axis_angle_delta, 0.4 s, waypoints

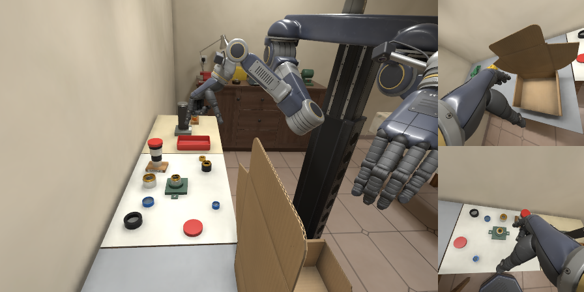R 458 -174 1063, 14 33 -93, 59 -79 -18, 71, tips 15 -12 123, 16 104 124, 6 44 78, -10 40 75, -21 37 74. L 464 322 1145, 0 0 -100, -100 0 0, 96, tips 15 12 123, 21 -106 124, 4 -106 125, -13 -107 122, -28 -104 102. Base. Camera 846 393 1342, -56 -68 -47, -79 61 5

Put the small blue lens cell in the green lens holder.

right position: 0.1 0.5 -0.5; rotation: -0.23 -0.51 -0.83 1.2; gripper: 6.1; thumb: 0.0 1.0 0.1; index: 0.0 -0.9 0.1; middle: 0.0 0.0 -0.3; ring: 0.0 0.1 -0.9; little: 0.0 0.1 -1.4
left position: 0.0 0.0 0.0; rotation: 0.73 -0.68 0.03 0.1
base: -0.1 0.0 0.0
